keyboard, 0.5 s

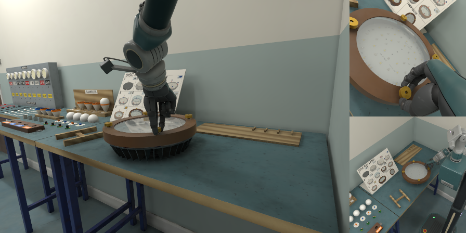R -58 147 551, -1 100 -1, 16 1 99, 18, tips 14 30 124, 24 63 125, 6 62 125, -10 43 56, -22 42 51. Base. Camera 249, -1 21 98, 100 5 0

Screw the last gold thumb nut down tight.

> w1 e43 x15
